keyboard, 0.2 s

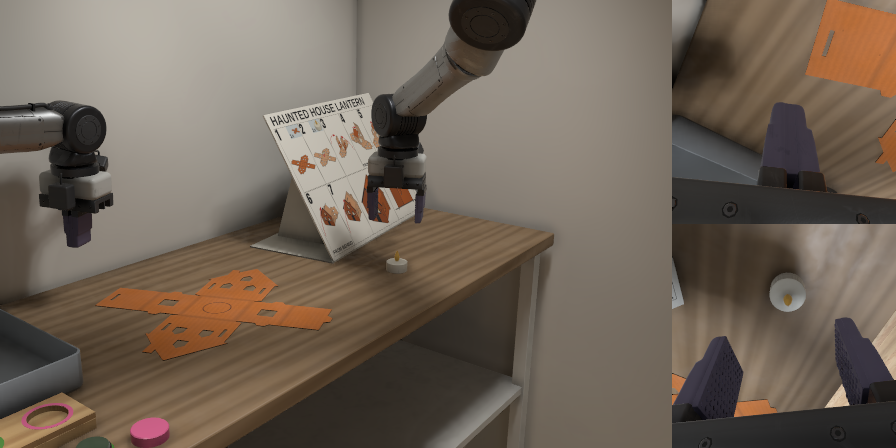R 106 347 1220, 0 100 0, 97 0 -23, 70. L -402 342 1068, -5 100 1, 97 5 -24, 0. Base. Camera 455, 0 29 96, 100 0 0

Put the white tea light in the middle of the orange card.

R> d2 f21 s3
